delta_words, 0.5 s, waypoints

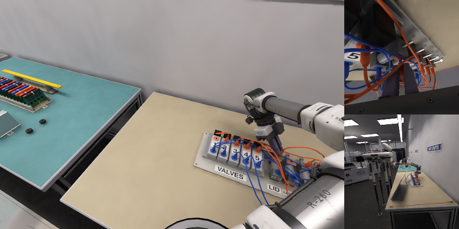R 412 513 337, 44 70 -57, 79 0 61, 10. Base. Camera 593, 0 69 73, 100 0 0

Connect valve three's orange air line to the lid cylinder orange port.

R left 1 down 9 close 10 B500500500
